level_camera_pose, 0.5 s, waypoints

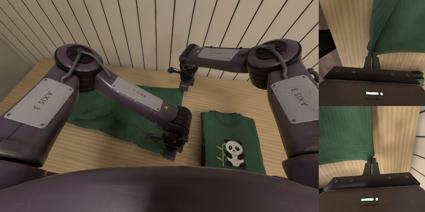R 143 632 509, 3 99 15, 27 -15 95, 2. L 48 630 148, 0 100 0, 29 0 96, 2. Base. Head 0 58. Camera 736, 0 85 53, 100 0 0
R536658377503599515527485595002 L512658287500600500529500596002 B500500500 E500500

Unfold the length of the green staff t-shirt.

R539665378504598518524481595001 L517664286500600500525500597000 E499500
